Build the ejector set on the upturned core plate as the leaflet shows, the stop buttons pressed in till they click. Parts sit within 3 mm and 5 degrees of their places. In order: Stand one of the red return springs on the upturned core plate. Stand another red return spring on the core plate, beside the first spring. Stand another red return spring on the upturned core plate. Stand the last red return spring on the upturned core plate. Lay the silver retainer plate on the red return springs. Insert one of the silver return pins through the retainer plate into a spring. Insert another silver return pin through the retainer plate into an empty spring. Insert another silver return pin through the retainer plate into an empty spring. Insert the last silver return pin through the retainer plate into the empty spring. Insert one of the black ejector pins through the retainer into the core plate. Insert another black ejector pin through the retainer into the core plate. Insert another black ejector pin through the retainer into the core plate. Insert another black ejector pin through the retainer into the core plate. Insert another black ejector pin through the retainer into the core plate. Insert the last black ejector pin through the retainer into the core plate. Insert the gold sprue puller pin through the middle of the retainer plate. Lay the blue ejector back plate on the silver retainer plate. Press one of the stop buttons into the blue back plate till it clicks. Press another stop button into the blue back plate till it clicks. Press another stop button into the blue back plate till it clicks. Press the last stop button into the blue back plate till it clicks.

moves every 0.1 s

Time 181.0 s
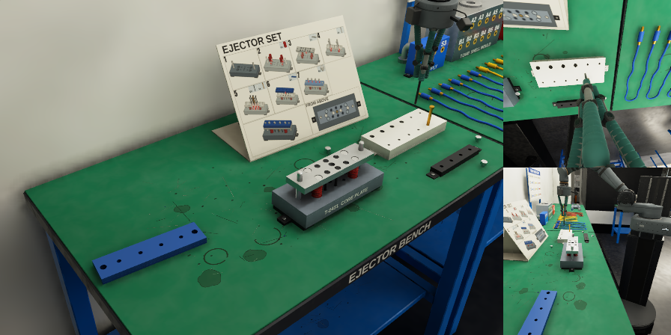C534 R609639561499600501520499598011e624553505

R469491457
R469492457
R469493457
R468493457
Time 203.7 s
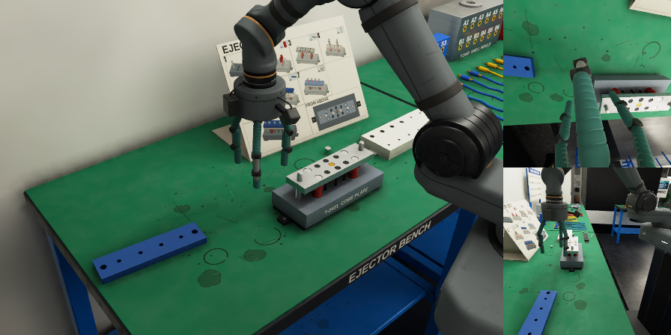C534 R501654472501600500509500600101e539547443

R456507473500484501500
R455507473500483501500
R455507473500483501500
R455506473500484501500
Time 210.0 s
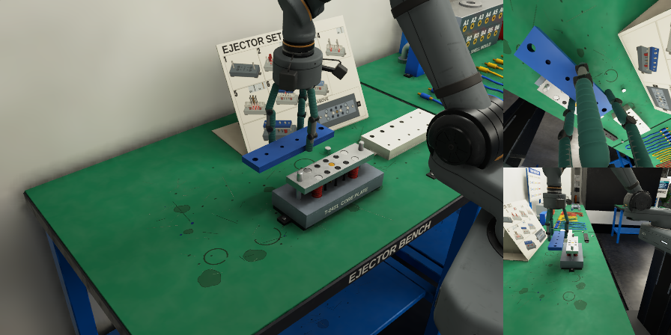C534 R523647494500600500438500578082e557545455

hold
R501495499499500501500
hold
hold
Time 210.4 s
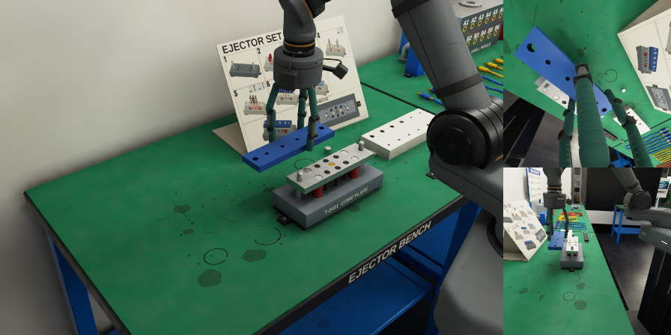C534 R523646494500600500438500578082e557545455

hold
hold
R501495498
R501495497
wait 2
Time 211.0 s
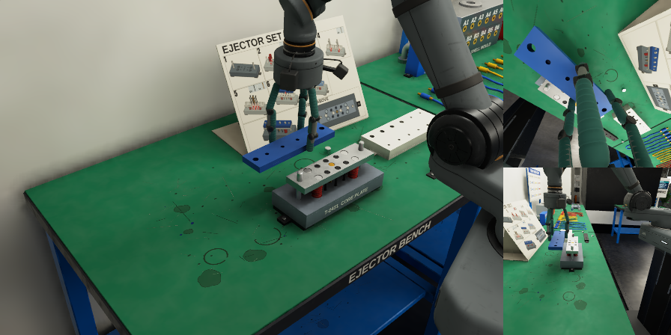C534 R523646494500600500438500578082e557544454

hold
R503495499
R507495498
R517495497498500501500
R528496495
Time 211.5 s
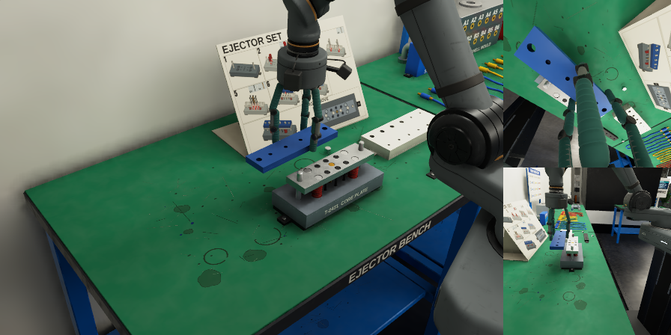C534 R526646493500600500438500578082e559543454

R538496493498500501500
R543496492498500501500
R537497493498500501500
R527499495
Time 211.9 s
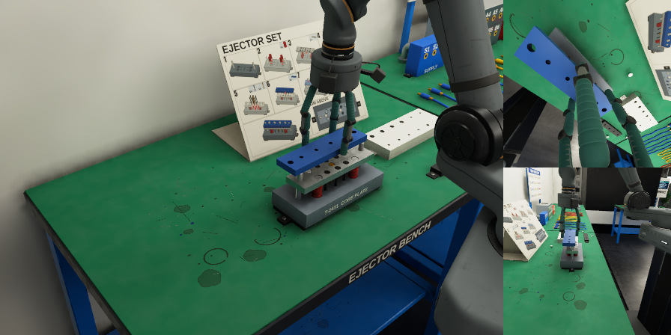C534 R542647491498600500437499578082e570538451

R514500497
R505499498498500500500
hold
hold
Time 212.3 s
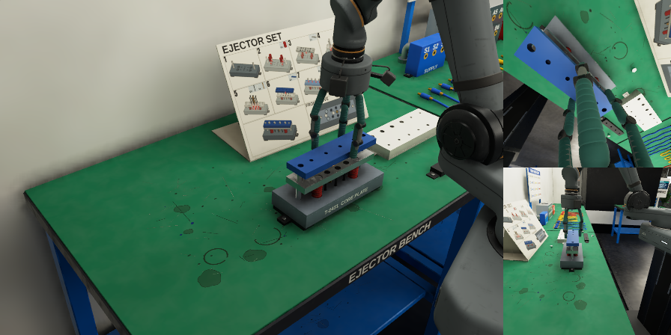C534 R546648490498600499437500578082e572538452

R501496499
hold
hold
R500497499
R500499498
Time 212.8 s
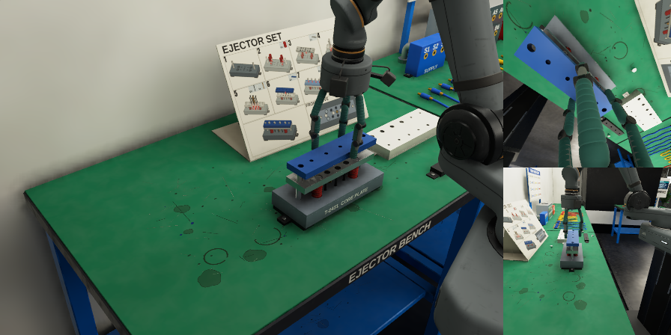C534 R546649490498600499437500578082e572538452

R501500498
R501500499
R501502498
R501504497
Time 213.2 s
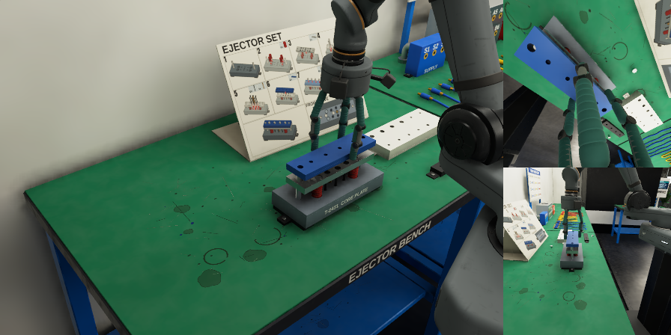C534 R546650491497600499438499578082e572538453

R501505497
R501502497
R501501497
R501501497
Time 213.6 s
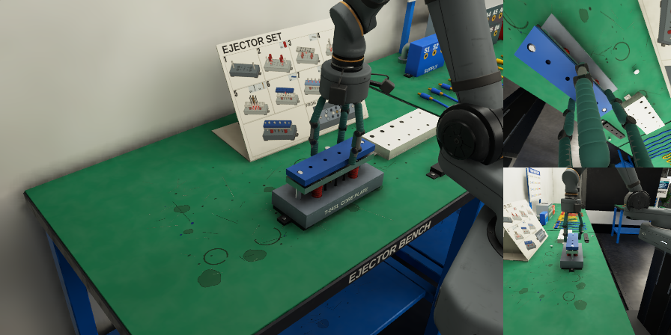C534 R546653491498600499438499578082e571539454

R501500497
R501499497
R501500497
R501504497500500500510
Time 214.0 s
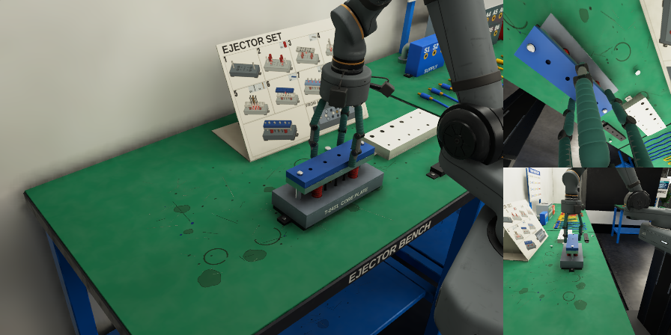C534 R546654491497600499438499578082e571540455

hold
R500500500500500500500
hold
hold
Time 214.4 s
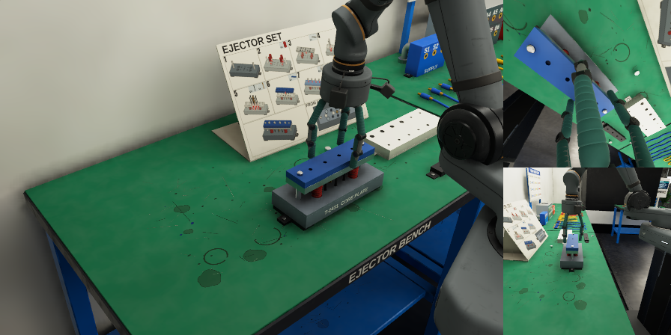C534 R546654491496600500438498578092e571540455

hold
hold
hold
R500497500
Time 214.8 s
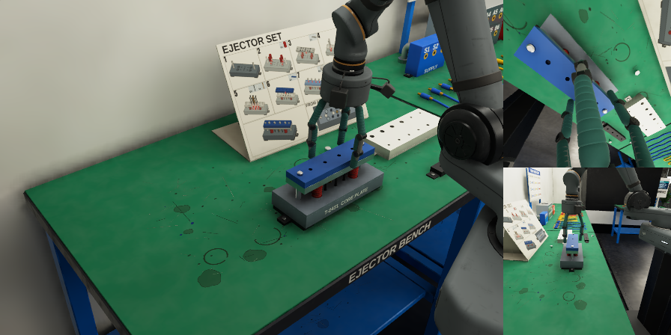C534 R546655491496600500438498578092e571540455

R500493500
R502484501
R506476503
R516476508500501500500
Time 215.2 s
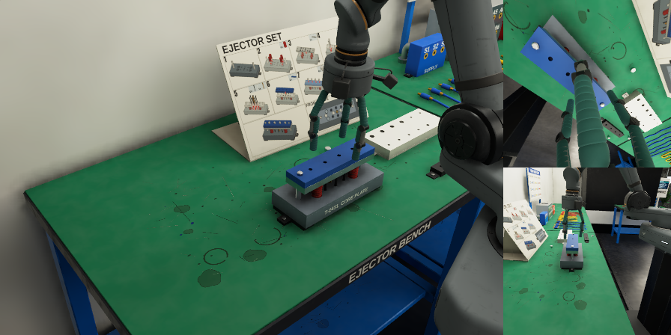C534 R547648491496600500438497578092e574537452

R527482514499502499460
R538492521499503499460
R545501525500504499460
R548506526500504500460
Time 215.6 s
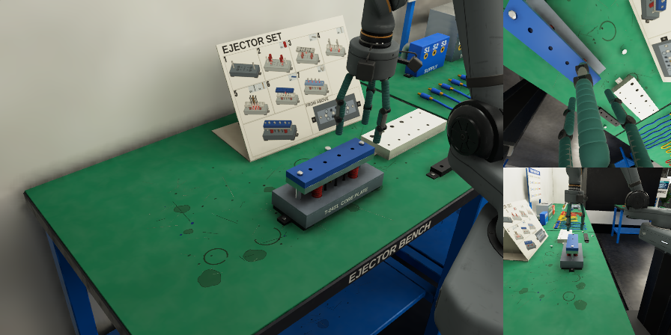C534 R562644499497600500441498581077e583537454

R548508525500503500460
R547508526500503499466
R547509526500503499500
R548509526500504499500
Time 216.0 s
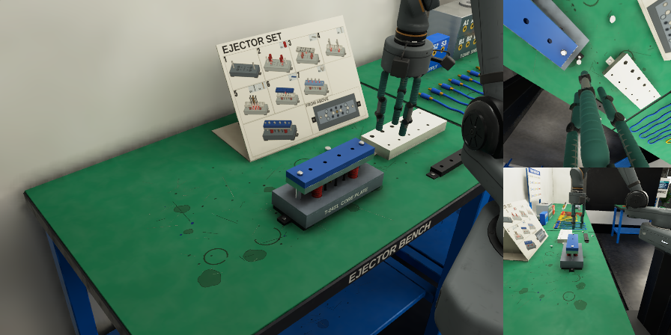C534 R584647510498600499445499583041e594540463

R548509526500504499500
R548508526501503499500
R548509526501503499500
R548509525501504499500
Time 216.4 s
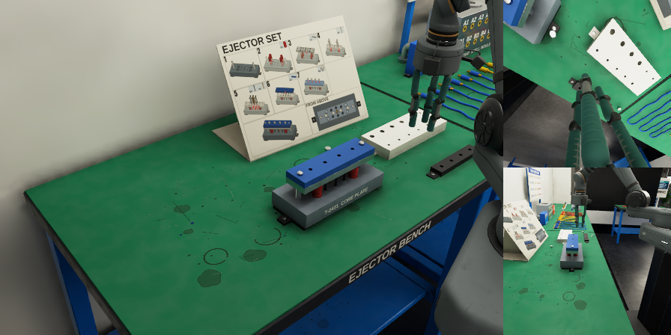C534 R605651522498600499449500586034e606546472

R548509526501504499500
R547508526501503499500
R547508526501503500500
R548509526501503500500
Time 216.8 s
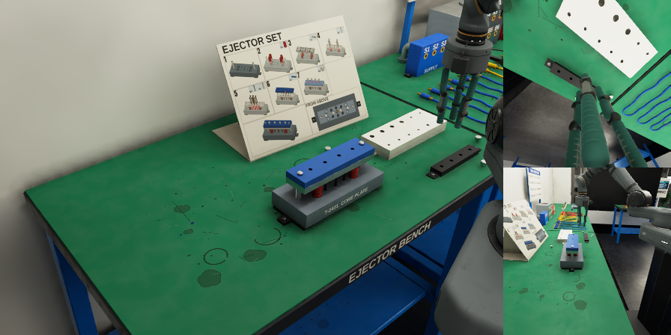C534 R626655533499600499454500589034e619555481

R548510526501504499500
R546512526501504499500
R542515524501503499500
R532518518501502499500
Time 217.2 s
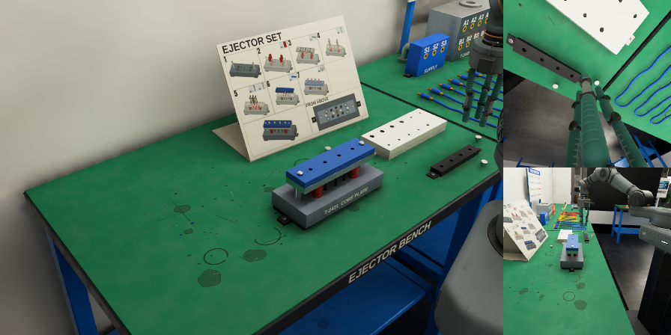C534 R646660543499600499459501591034e632571489

R520519512
R509515507501501499500
R503508504
R500503502
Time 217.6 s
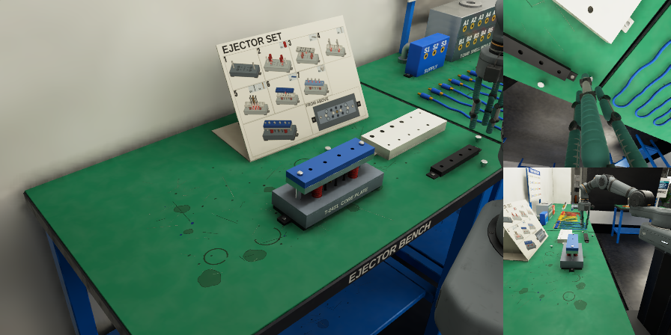C534 R652667546500600499460501592034e636581492

hold
hold
hold
hold
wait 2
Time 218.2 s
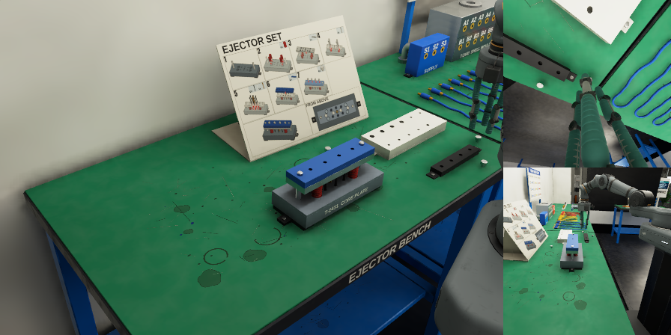C534 R652667546500600499460501592034e635580492

R500500501
hold
hold
hold
R500502501
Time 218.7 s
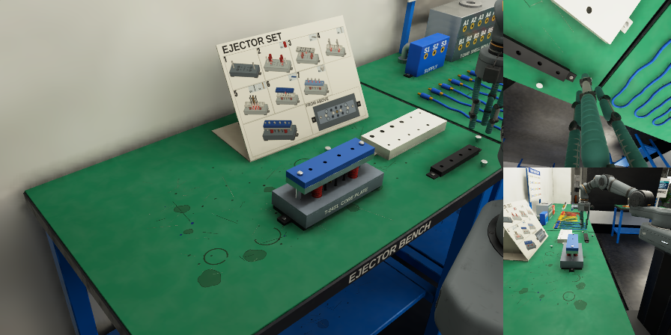C534 R652667546500600500460501592034e635581492

R500504501
R501509503501500500500
R501514504
R501517504
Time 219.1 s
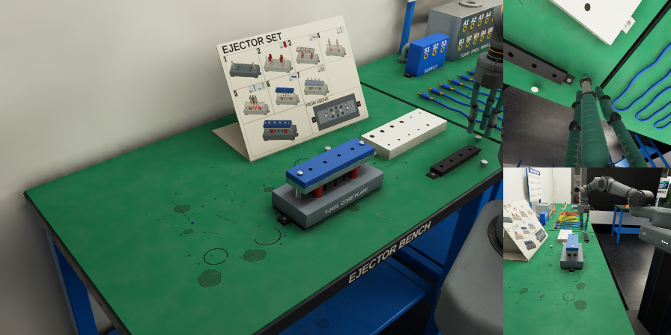C534 R652672548500600500460500592034e636583492

R501516503501500500496
R500511501
R500504500501500500474
R500501500
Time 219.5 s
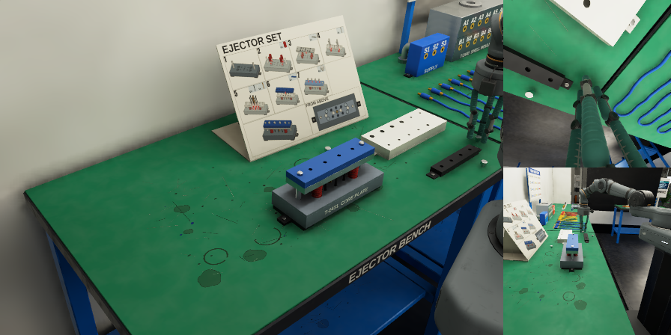C534 R652676548500600501460499592027e636586493

R500501501
R500501501
hold
hold
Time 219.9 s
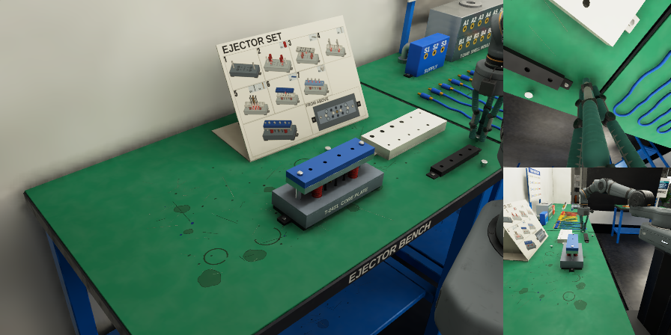C534 R652676548500600501460499592015e636586493

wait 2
R500498500
R500494500
R499483499
R496473497
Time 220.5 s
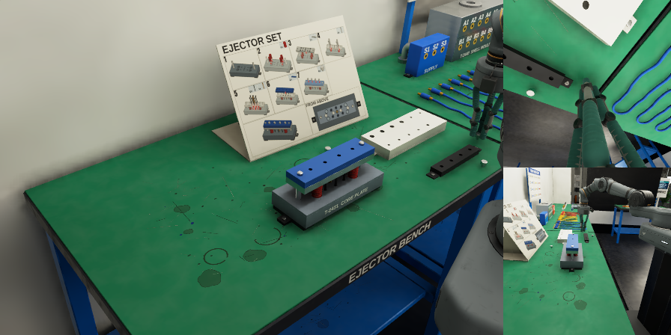C534 R652674548500600501460499592015e636583492

R487468491499502500500
R477469485499504500500
R466474479499506500500
R458480474499508500500
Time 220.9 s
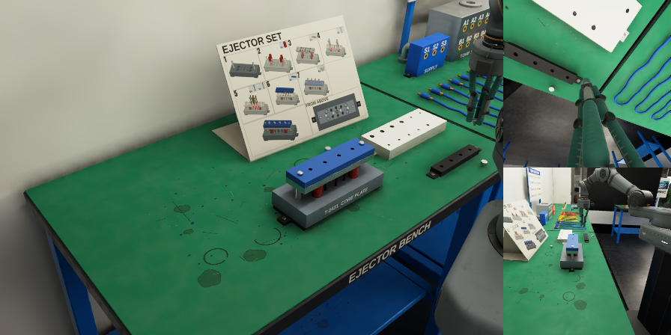C534 R643660543500600502465498594015e629567487

R455484472499508500500
R455487471499508501500
R455488471498509501500
R455488472498509500500
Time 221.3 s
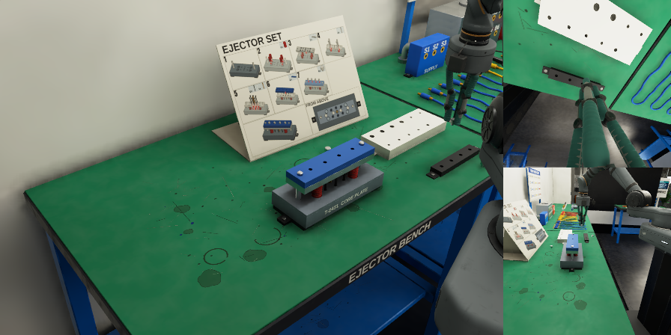C534 R623653530500600502478498598015e615552478

R454488472499508500500
R454488472499508500500
R455488471499508501500
R455488472499508501500
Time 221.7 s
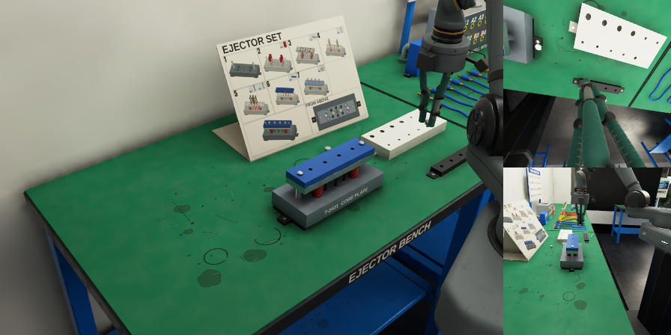C534 R603648518500600502490499600015e602542467

R455488472499508500500
R454488472499508500500
R454488472499509501500
R455488472499509501500
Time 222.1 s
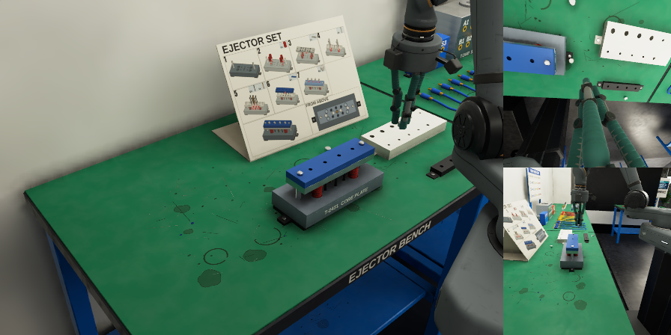C534 R583643506500600501503499600015e590537456

R455489472499508500500
R455489472499508500500
R455488472499508500500
R455488472499508501500
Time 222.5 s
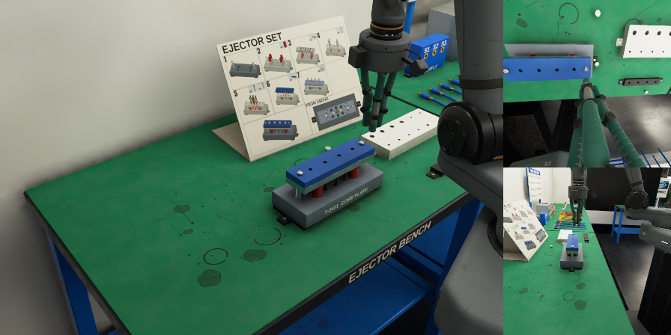C534 R563637494500600501516499599015e580534446

R455488472499508501500
R455489473500508500500
R455493473500508500500
R457499474500508501500
